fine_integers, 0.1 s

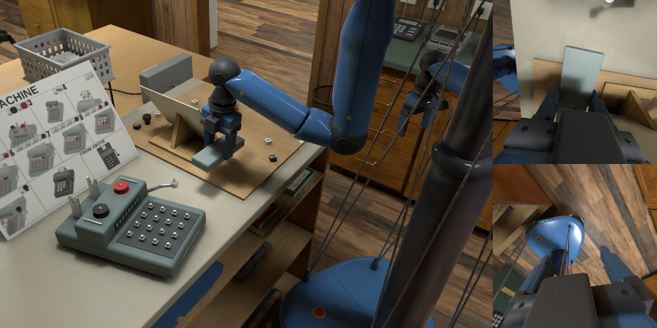R 209 -215 875, 0 0 -100, 0 -100 0, 94. L 288 430 945, 4 6 -100, 89 46 6, 54. Base. Camera -570 818 1636, 69 -38 -62, -46 -89 3
20949,-21472,87528,31410,19,-12,9400,28758,43035,94503,16325,26792,1158,5433,0,0,0

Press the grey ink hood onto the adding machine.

20946,-21438,87540,31405,18,-13,9400,27343,48692,96572,15796,27229,2007,4436,1,-5,-2
